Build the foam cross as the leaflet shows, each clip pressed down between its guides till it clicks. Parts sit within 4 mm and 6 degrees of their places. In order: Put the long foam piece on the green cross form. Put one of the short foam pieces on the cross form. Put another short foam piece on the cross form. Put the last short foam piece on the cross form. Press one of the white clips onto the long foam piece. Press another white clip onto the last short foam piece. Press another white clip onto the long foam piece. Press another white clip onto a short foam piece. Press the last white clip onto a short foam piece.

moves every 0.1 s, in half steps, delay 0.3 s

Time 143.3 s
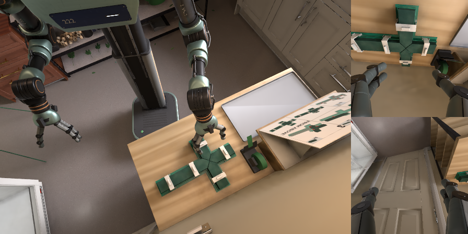C569 R370675294506580440597508521126t500425646i512574647m488574647e345642405 L526686293523587457589500546095t500556645i512445647m488445647e512647396

L501498504
hold
hold
hold
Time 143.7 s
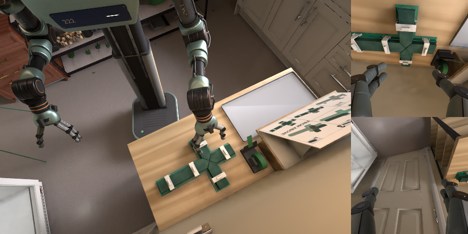C569 R370675294506580440597508521126t500425646i512574647m488574647e345642405 L526686293523587457589500546095t500556645i512445647m488445647e512647396

hold
hold
hold
hold
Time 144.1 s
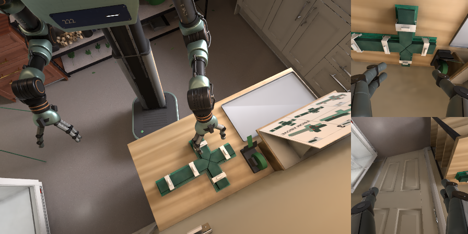C569 R370675294506580440597508521126t500425646i512574647m488574647e345642405 L526686293523587457589500546095t500556645i512445647m488445647e513647397

hold
hold
hold
hold
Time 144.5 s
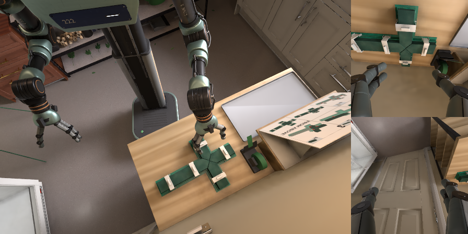C569 R370675294506580440597508521126t500425646i512574647m488574647e345642405 L526686293523587457589500546095t500556645i512445647m488445647e513647397

done
